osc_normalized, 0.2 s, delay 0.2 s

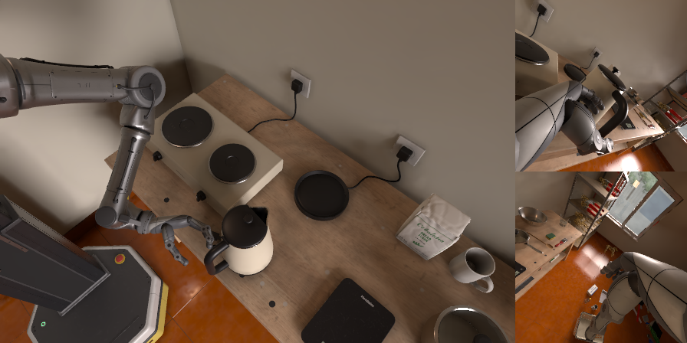R 673 56 1481, 0 0 -100, 100 0 0, 104, tips 9 -10 133, 25 112 135, 7 113 135, -11 113 131. L 410 404 939, 96 -15 -25, -14 -99 4, 59, tips 13 -13 134, 25 -88 135, 6 -88 135, -11 -89 131. Camera 723 327 1790, -37 37 -85, 73 69 -1

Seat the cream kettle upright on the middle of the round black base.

[-0.002, 0.001, 0.001, 0.000, 0.000, 0.000, -1.00, 0.000, 0.000, 0.000, 0.000, 0.000, 0.000, 0.000, 0.000, 0.000, 0.000, 0.000, 0.000, 0.109, -0.017, -0.023, 0.036, -0.032, 0.041, -0.14, 0.000, 0.000, 0.000, 0.000, 0.000, 0.000, 0.000, 0.000, 0.000, 0.000, 0.000, 0.000]
